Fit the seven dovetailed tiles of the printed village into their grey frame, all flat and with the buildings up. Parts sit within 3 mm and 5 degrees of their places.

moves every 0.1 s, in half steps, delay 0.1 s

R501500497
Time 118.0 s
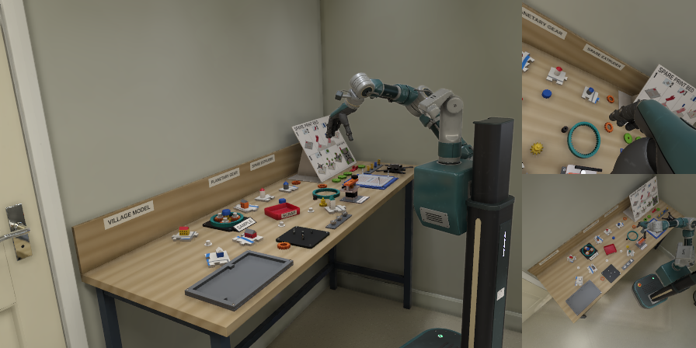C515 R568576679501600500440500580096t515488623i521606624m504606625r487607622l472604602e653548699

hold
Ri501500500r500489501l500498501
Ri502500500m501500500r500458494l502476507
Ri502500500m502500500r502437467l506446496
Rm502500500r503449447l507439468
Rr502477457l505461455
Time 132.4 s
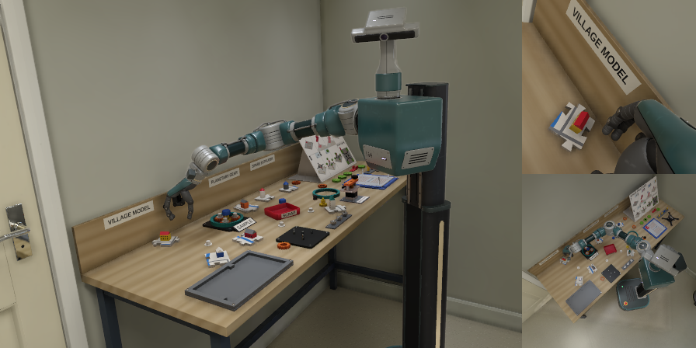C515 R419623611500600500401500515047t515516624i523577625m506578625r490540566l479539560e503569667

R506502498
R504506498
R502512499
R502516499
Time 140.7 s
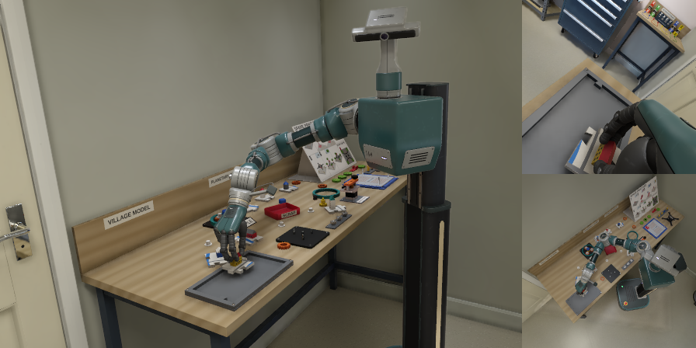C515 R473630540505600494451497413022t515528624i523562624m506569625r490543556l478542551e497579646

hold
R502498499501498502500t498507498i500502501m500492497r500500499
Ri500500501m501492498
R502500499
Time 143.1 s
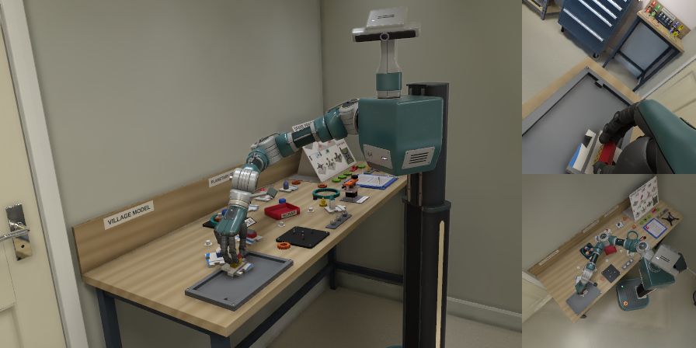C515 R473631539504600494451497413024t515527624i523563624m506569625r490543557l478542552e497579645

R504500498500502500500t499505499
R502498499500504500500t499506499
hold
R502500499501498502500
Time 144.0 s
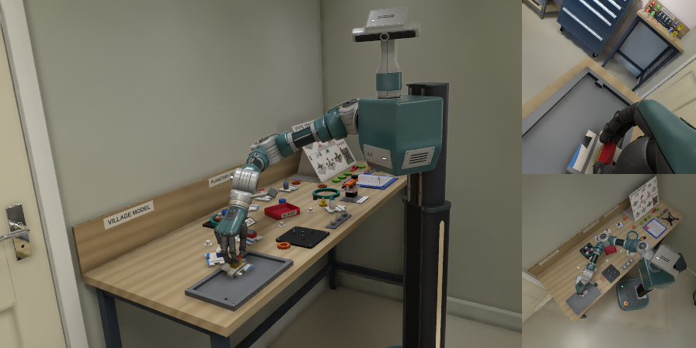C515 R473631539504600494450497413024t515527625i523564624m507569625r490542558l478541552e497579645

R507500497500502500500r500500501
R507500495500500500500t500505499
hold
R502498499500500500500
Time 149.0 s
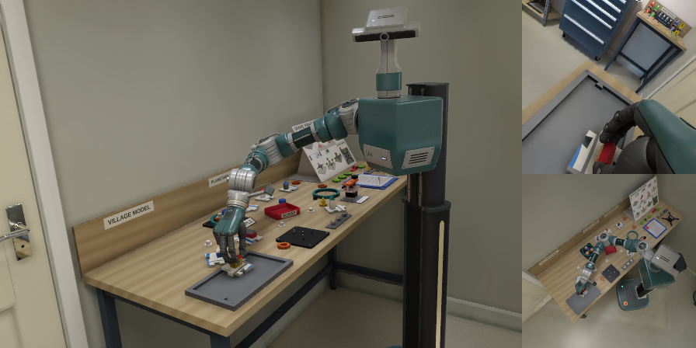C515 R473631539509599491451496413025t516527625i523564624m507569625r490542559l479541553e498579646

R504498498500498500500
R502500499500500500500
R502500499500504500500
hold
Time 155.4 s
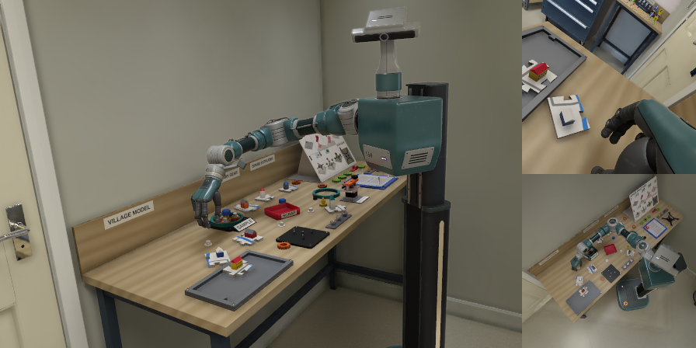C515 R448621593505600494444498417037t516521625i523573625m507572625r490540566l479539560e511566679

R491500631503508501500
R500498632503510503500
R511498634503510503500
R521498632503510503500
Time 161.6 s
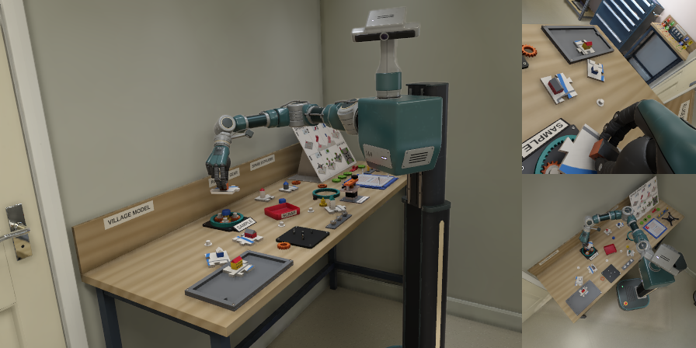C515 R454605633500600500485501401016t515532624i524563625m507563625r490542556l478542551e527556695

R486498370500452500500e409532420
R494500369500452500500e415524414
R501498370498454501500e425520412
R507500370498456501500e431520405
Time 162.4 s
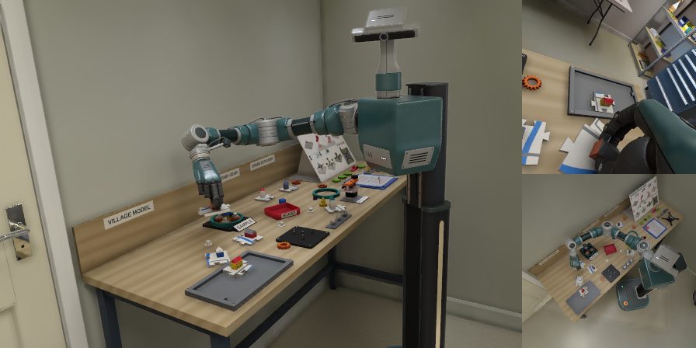C515 R455605578500600500549500413016t515532624i524563625m507563625r490542556l478542551e496564656

R545500376500464500500
R550496378500466500500
R556500382500470500500
R559502385499472503500
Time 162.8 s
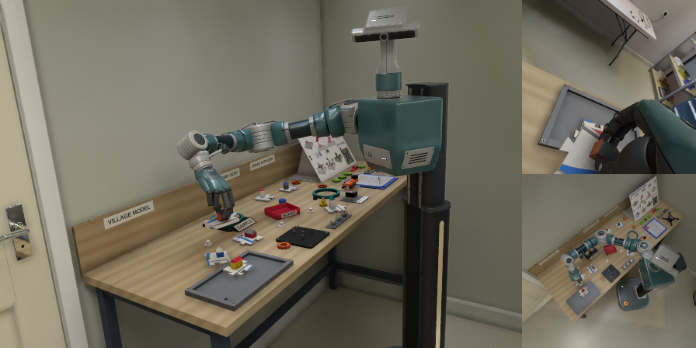C515 R465605553500600500569500427016t515532624i524563625m507563625r490542556l478542551e491565634

R565510389499472503500e497504402
R567522395498474501500e503506406
R564544407500478500500e511516416
R556562425500484500500
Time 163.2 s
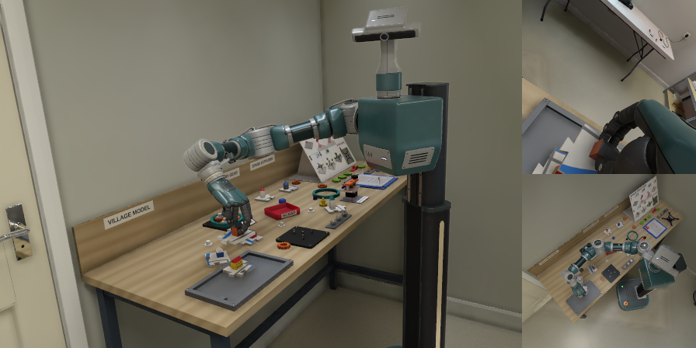C515 R476608533499600499580500440016t515532624i524563625m507563625r490542556l478542551e491566619

R540572449498490501500
R525576472498494501500
R513568488
R505554496
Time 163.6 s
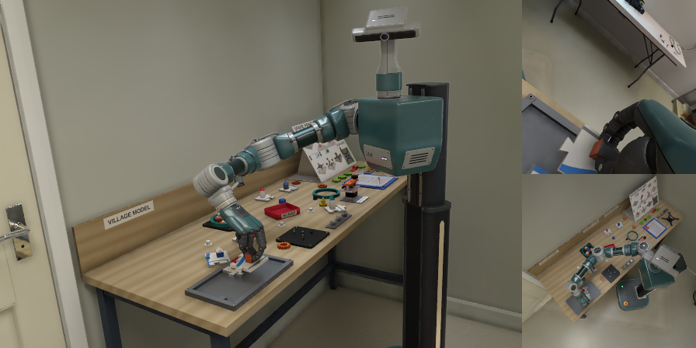C515 R483624523499600499584500446016t515532624i524563625m507563625r490542556l478542551e494573608

R502532499
R502516499
R504506500
hold
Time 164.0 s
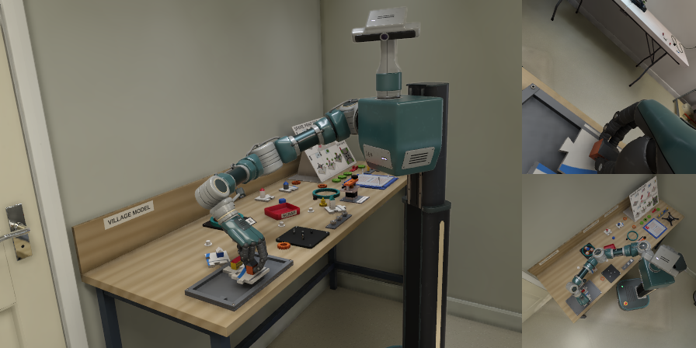C515 R483630523499600499584500446016t515532624i524563625m507563625r490542556l478542551e496577607

R502500499
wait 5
R503498501
hold
R504500500
R504500500
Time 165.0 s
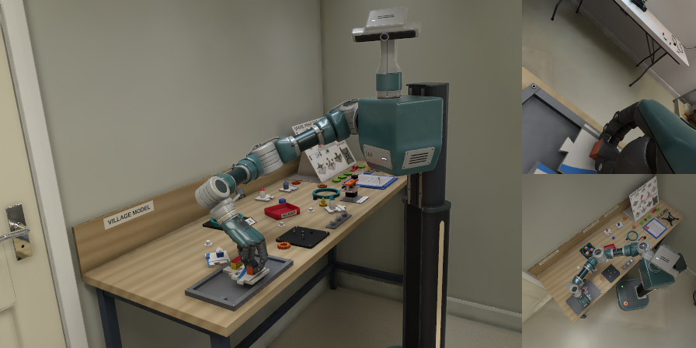C515 R484631523499600499584500446016t515532624i524563625m507563625r490542556l478542551e496577607

hold
R503498501502500499500
R503500501
R503502501
R503506501
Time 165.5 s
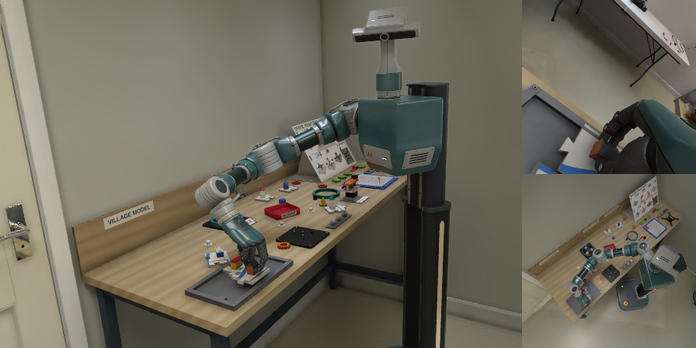C515 R484631524500600500584500446016t515532624i524563625m507563625r490542556l478542551e496577607

R503506501
R502506499
R502506499
hold
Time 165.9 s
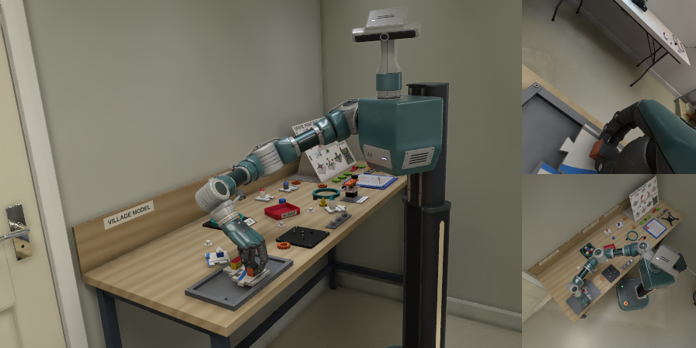C515 R484632524500600500584500446016t515532624i524563625m507563625r490542556l478542551e496578607

R504502498
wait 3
R503502501
R503504501
R502506499t502519494i499491498r500501500
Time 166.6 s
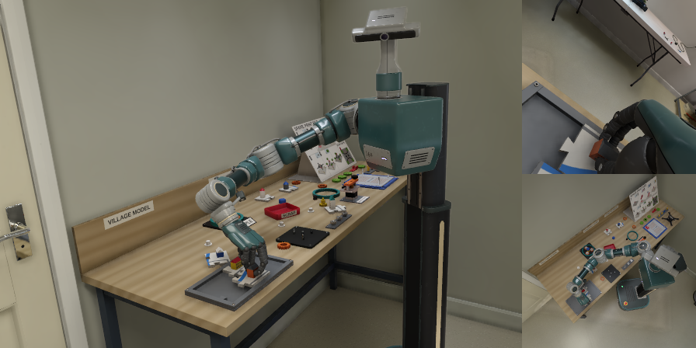C515 R484633524500600500584500446016t515532624i524563625m507563625r490542556l478542551e496578607

R502506499
R504506498
R504504498t501514495i499493498m499492497
Rt500505499i499498499m500497499
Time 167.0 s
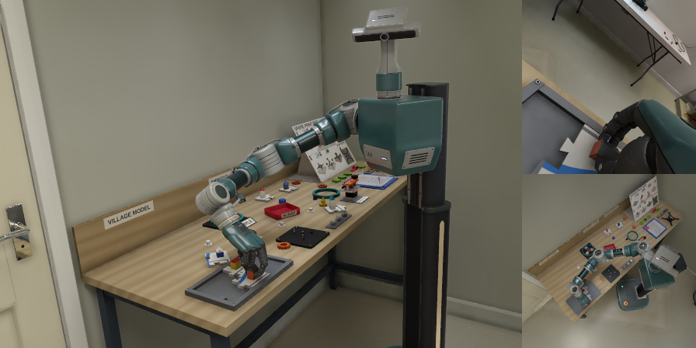C515 R484634524500600500584500446016t515532624i524563625m507563625r490543556l478542551e496579606

Rt500499500i500501500m500501500
Rt500499500i500502500
Rt500499500i500502500m500502500
Rt500498500i500503500m500503500
Rt500495500i500504500m500505500r500499501l500499501
Ri500503500r500500503
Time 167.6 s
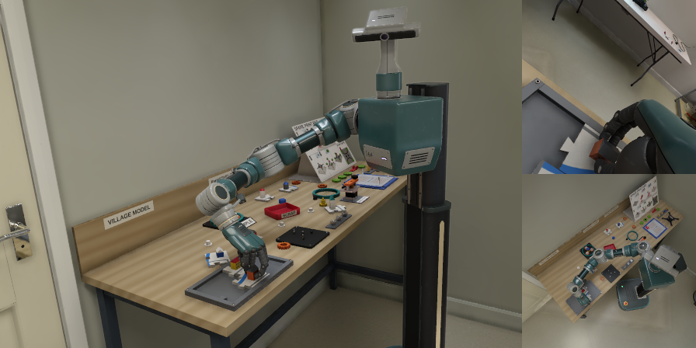C515 R484635524500600500584500446022t515529624i524566625m507566625r490543556l478542551e497579606

Rr500499504l500499504
Rt500499500r500499503
Rm499500500r500497504l501499506
R503492501r500498504l501500503e496488500
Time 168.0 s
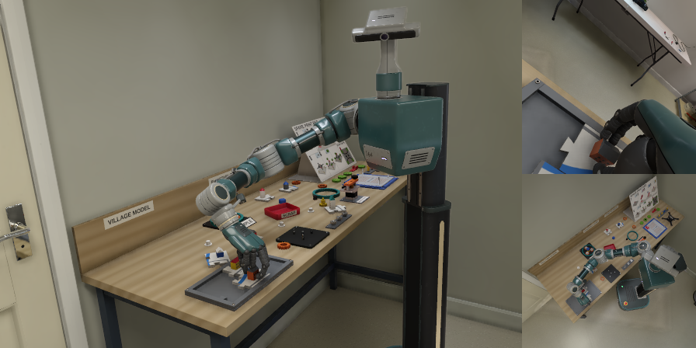C515 R484635524500600500584500446029t515525624i524569625m507569625r490542560l478540554e497579606

R503482501l500500503e494486502
R499462509500502500500r500500502l500500502
R495450524t500497500i500503500m500502500r500500502l501499502
R486452551500506500500t500494500i500506500m500506500l501500501
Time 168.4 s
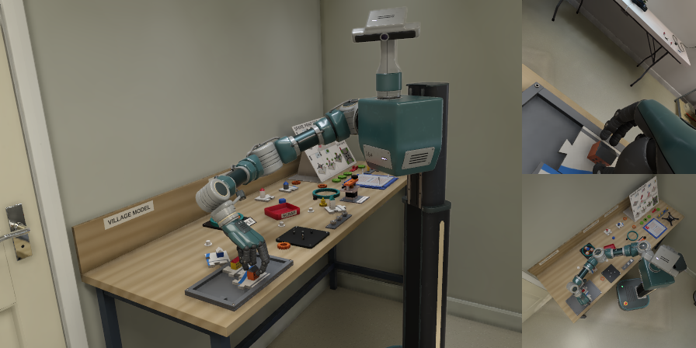C515 R483629525500600500584500446029t515525624i524569625m506569625r490540564l478540559e495576610

R480466579500508500500r500501502l501500501
R475482609500512500500e492494607
R472492628500514500500e500494621
R473498636500516500500e511496627
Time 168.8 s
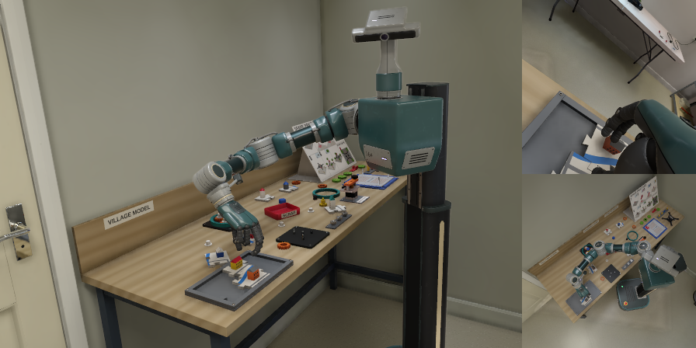C515 R479623540499600500581500441040t515519624i524574625m506575625r490540566l479540560e493574625

R478498636502518499500e522496623
R483498639502518499500e533494623
R486498640502518499500e539488618
R490500640502520499500e546480613
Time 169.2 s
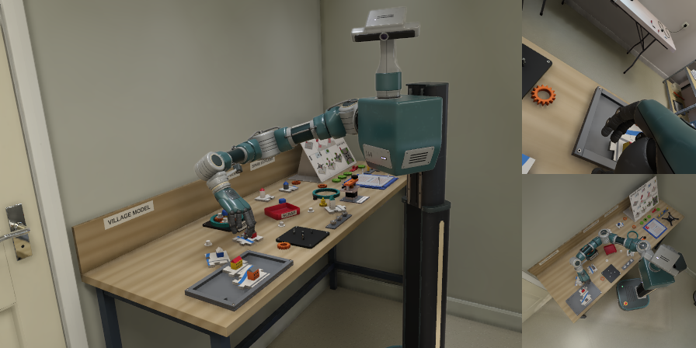C515 R474623570499600500573500431041t515519624i524575625m506575625r490540566l479540560e497573652

R494498639500522500500
R499498641500522500500
R503498641502522499500
R507496640502524499500
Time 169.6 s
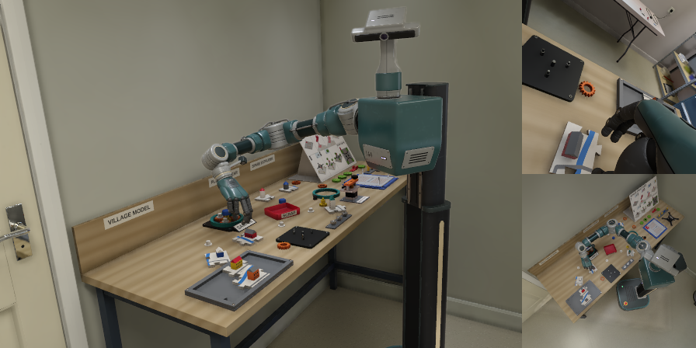C515 R472623604499600500560500420041t515519624i524575625m506575625r490540566l479540560e513567681

R512498640500524500500
R518498640500526500500
R522498640502526499500
R526496638502526499500
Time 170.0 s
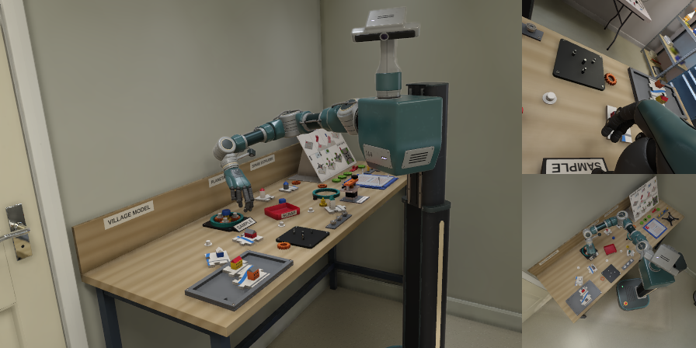C515 R475623634499600500543500410041t515519624i524575625m506575625r490540566l479540560e531557697

R530498637500528500500
R536498636500530500500
R540498637502530499500e571444527
R544498635502530499500e566450519
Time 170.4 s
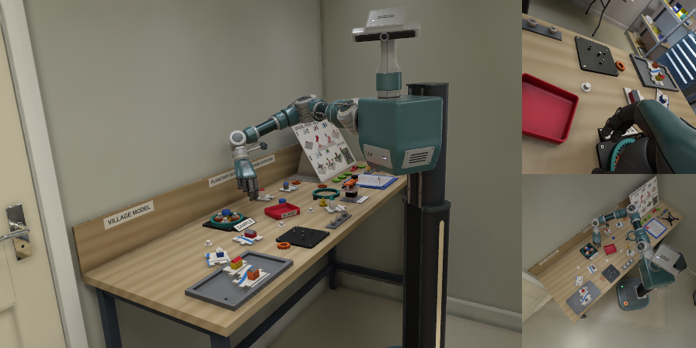C515 R481622663500600500524500403041t515519624i524575625m506575625r490540566l479540560e547544705

R547496632500532500500e562458514
R553498632500532500500
R556496628501534502500
R560498627502534499500
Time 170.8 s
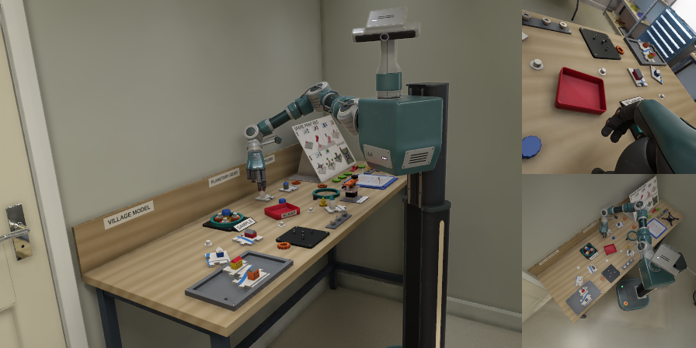C515 R491622692500600500500500400041t515519624i524575625m506575625r490540566l479540560e560535707

R564496625502536499500e548496506
R568498624502536499500e556522510
R569498617502536499500e560540510
R562500600500532500500e551548508
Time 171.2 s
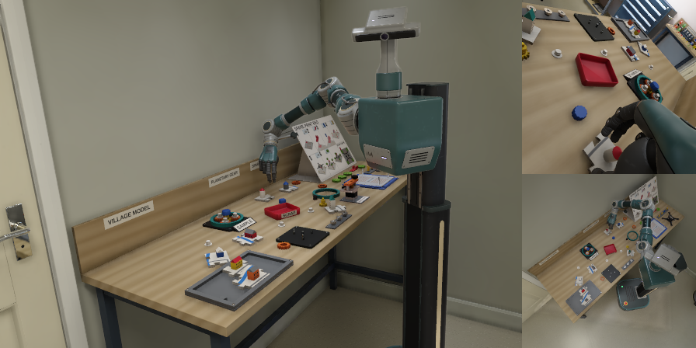C515 R503622715500600501477500403041t515519624i524575625m506575625r490540566l479540560e569535708

R552500580500526500500e539552506
R536502550502518499500e525540503
R519504525502510499500e509524501
R507510508
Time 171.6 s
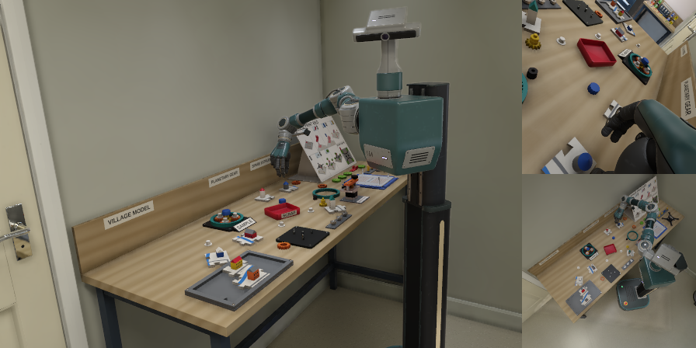C515 R514622734500600500458500409041t515519624i524575625m506575625r490540566l479540560e580545709

R501516502
R497516499
R498510496
R500504496
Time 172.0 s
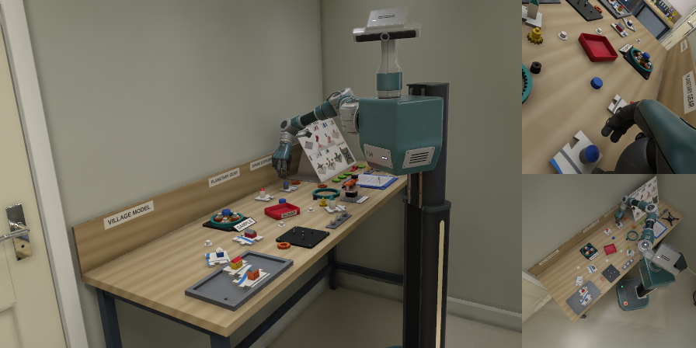C515 R515625735500600501457500410041t515519624i524575625m506575625r490540566l479540560e579546710

hold
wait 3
R498498494
hold
hold
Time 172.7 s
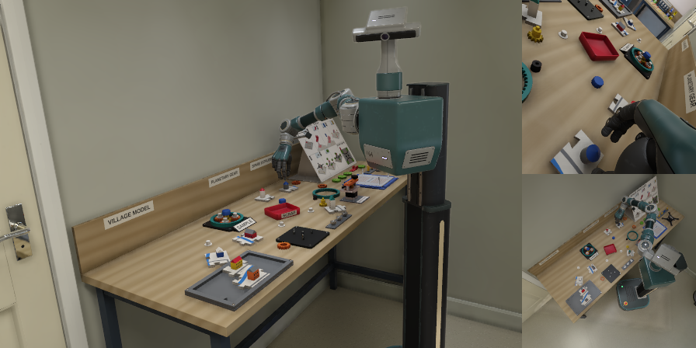C515 R514626735500600501457501410041t515519624i524575625m506575625r490540566l479540560e579546710

hold
R500500496
R502502495t500502500
R501514493t500501500i500499500m500498500
R503526490t500503500i500497500m500497500
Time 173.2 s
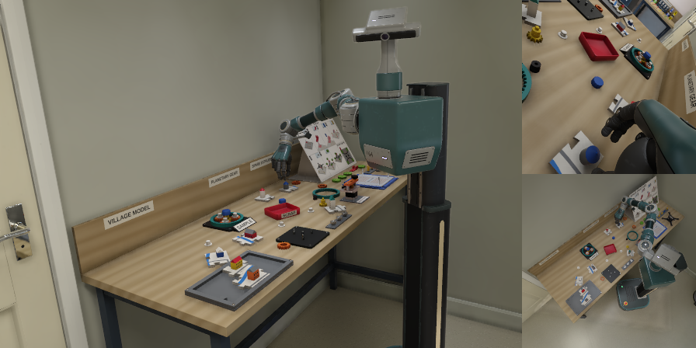C515 R515626734500600501457501410041t515519624i524575625m506575625r490540566l479540560e579546710

R501536491497500499500t500504500i500498500m500499500r500500499e486528503
R501540493t501509498i499496499m500497499r500500498l500500498
R500532494500500500500t500504500i500496500m500495500r500499500l500499500e487530501
R500518496t500507500i500491500m500490500r500500501
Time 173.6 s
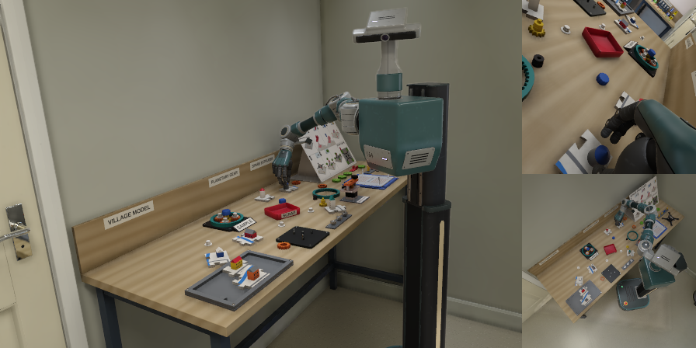C515 R515634733500600499457500410030t515526624i523571625m506572625r490540565l479540559e578551710

Rt500501500i500499500m500499500r500500501
R501500497t501510498i499496499m500496499r500501498l500501498
Rt500502500i500497500m500496500r500501500l500501500
Ri500497501m500496501
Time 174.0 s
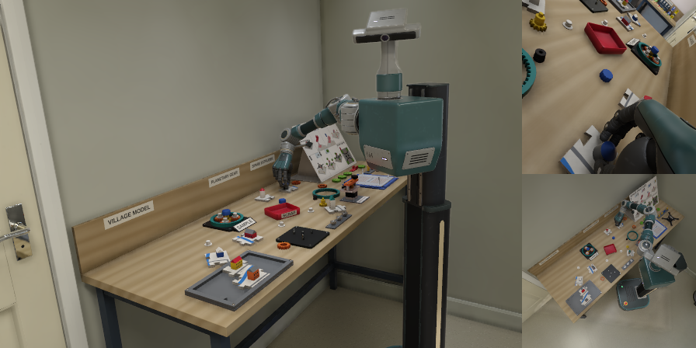C515 R515636733500600500457500410020t516531623i523566625m506567625r490540565l479539559e578552710

Rt500501500i500501500m500499500r500500501
Rt501511497i500499499m500498498r500500498l500500498
R501496497t502518494i499494497m500494496r500500497
R499490498t501511497i499496499m500495498r500500497l501500497
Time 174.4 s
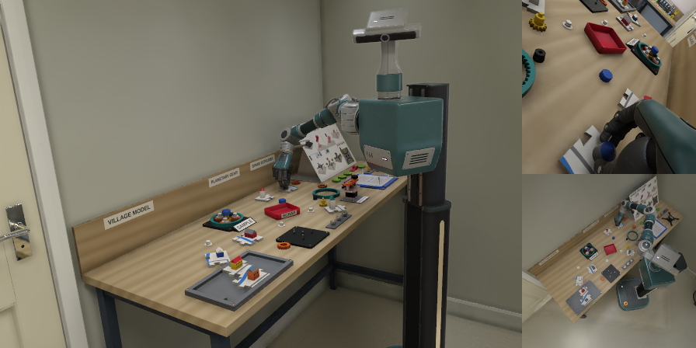C515 R515636733500600500457500410019t516532624i523565625m506566625r490541565l478540558e578552710

R501478497t500510497i499494499m500492498r500500497l501501498
R500472496t500511497r500500497l501501498
R500476496m500492497r500500497l500500498
R500484496t500512496r500500497l500500498
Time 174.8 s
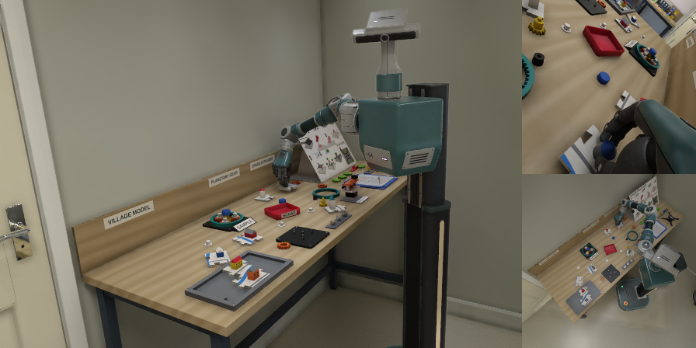C515 R515632733500600500457500410018t516532624i523564625m506566625r490541562l479540556e579551710

R501492497t500513496l500500498
Ri499494498r500501497l500501498
Rt500514496l500501498
Rm500492497l500501498
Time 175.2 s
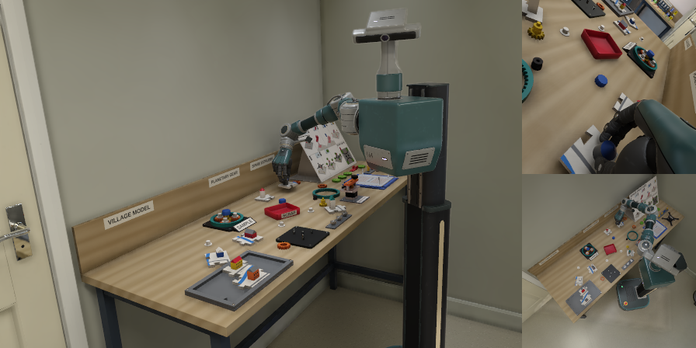C515 R515630733500600500457500410018t516532624i523564625m506565625r490541558l478541553e580550710

Rt501515495r499501499
R498492496
R497482493500502500500t501516495i499493498r500501499
R491462478500508500500m500491497r500501499
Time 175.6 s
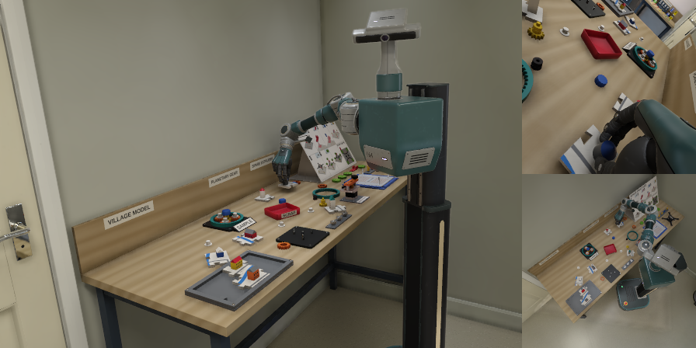C515 R514629733500600500457500410017t516532624i523564625m506565625r490542557l478542551e580549710

R482446460500514500500
R468444433500522500500t501517494
R455452410500532500500m499490496
R447470390500538500500
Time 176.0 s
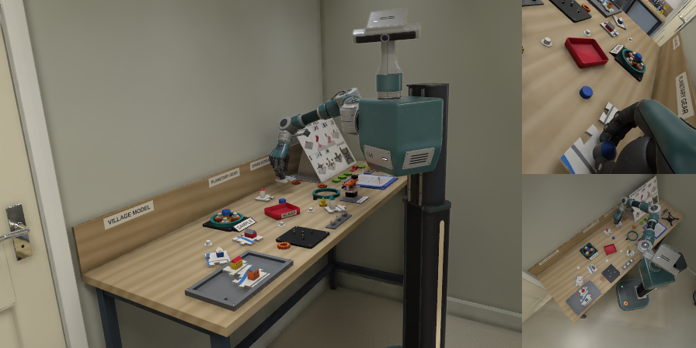C515 R510619723500600500446500416017t516533624i523564625m506565625r490543556l478542551e588543708

R445486380500540500500
R445496376500540500500
R449498374500540500500e475452497
R454500381501536502500e457442496
